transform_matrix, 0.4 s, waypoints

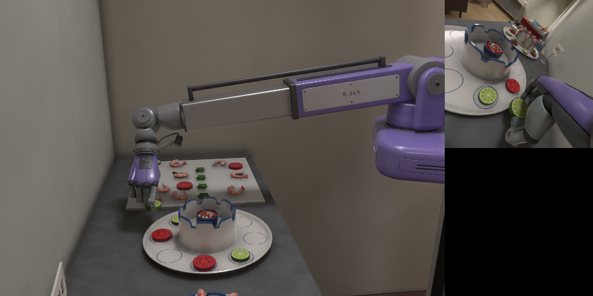R 695 349 53, 1 -1 -100, -35 94 -1, 20, tips 16 20 105, 17 76 105, 7 35 84, -8 31 76, -18 32 68. Base. Camera 244 1231 532, 27 -91 -31, -96 -28 -1
matrix: -0.936 -0.353 0.005 0.695 -0.353 0.936 -0.007 0.349 -0.002 -0.008 -1.000 0.053; gripper: 0.020; thumb: 0.016 0.020 0.105; index: 0.017 0.076 0.105; middle: 0.007 0.035 0.084; ring: -0.008 0.031 0.076; little: -0.018 0.032 0.068
base: 0.000 0.000 0.000

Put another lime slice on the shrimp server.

matrix: -0.698 -0.716 0.000 0.622 -0.716 0.698 -0.004 0.448 0.002 -0.003 -1.000 0.043; gripper: 0.019; thumb: 0.017 0.021 0.105; index: 0.016 0.076 0.105; ring: -0.009 0.031 0.075; little: -0.017 0.032 0.068
